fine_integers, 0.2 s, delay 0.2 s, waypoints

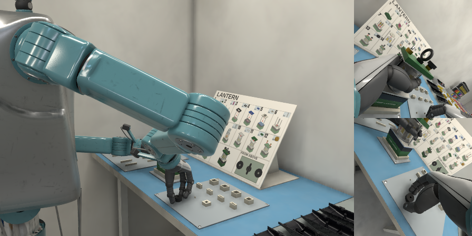R 418 -112 17, 0 0 -100, 94 34 0, 35, tips 15 22 125, 24 72 125, 6 72 126. L 503 43 102, 9 -100 -1, -100 -9 -2, 8, tips 21 -37 122, 24 -66 124, 7 -54 122. Base. Camera -91 -911 455, 52 83 -21, 85 -53 1
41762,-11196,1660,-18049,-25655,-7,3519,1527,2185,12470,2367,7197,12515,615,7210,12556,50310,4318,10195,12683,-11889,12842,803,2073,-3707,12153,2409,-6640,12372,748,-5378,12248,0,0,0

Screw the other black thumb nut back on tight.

41795,-11224,1604,-18121,-25647,-19,2443,1527,2785,12470,2367,6797,12515,615,6610,12556,50101,4482,9145,12683,-11680,12765,0,1926,-6145,11106,2175,-5541,12124,539,-4287,11788,-59,0,0
